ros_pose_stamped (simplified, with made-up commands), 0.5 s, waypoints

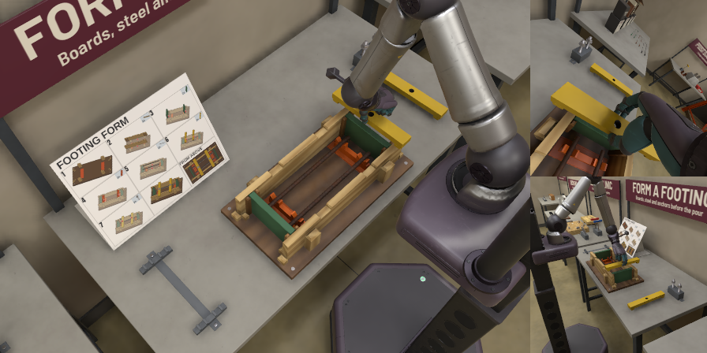R 419 -116 987, 1 -1 -100, -1 -100 1, 32, tips 16 25 124, 24 72 125, 7 72 125, -10 43 56, -22 42 51. Base. Camera -46 713 2154, 38 -35 -85, -69 -72 -1
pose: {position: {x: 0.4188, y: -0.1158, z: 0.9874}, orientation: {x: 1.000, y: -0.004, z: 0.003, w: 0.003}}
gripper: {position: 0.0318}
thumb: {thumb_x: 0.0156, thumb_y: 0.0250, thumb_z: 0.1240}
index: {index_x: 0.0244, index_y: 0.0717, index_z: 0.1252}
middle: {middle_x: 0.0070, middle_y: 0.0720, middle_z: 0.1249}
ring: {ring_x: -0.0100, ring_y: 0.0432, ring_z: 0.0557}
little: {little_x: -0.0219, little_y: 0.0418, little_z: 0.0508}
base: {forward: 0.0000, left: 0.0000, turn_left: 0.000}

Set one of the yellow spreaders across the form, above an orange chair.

pose: {position: {x: 0.4160, y: -0.0140, z: 0.9677}, orientation: {x: 1.000, y: -0.003, z: 0.001, w: 0.002}}
gripper: {position: 0.0168}
thumb: {thumb_x: 0.0194, thumb_y: 0.0580, thumb_z: 0.1119}
index: {index_x: 0.0221, index_y: 0.0537, index_z: 0.1202}
middle: {middle_x: 0.0060, middle_y: 0.0559, middle_z: 0.1190}
ring: {ring_x: -0.0101, ring_y: 0.0435, ring_z: 0.0556}
little: {little_x: -0.0215, little_y: 0.0419, little_z: 0.0507}
